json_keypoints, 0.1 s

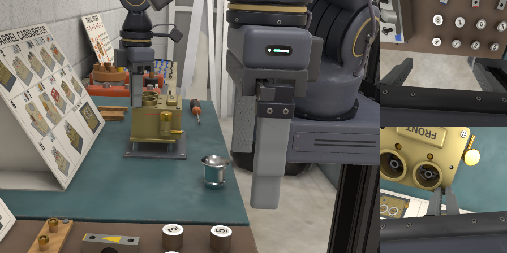R 418 32 902, 0 0 -100, -37 93 0, 7. L 260 587 988, 0 0 -100, 0 -100 0, 110. Base. Camera 331 936 1128, -4 -95 -30, -100 3 5
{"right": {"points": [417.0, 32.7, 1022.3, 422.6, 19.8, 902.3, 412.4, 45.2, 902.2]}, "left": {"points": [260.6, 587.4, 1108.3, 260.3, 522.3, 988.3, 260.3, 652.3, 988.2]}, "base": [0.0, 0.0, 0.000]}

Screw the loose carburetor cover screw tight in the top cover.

{"right": {"points": [416.5, 33.2, 1022.7, 420.7, 23.6, 902.7, 413.4, 42.2, 902.6]}, "left": {"points": [260.5, 587.3, 1108.4, 260.3, 522.3, 988.4, 260.3, 652.3, 988.4]}, "base": [0.0, 0.2, 0.000]}
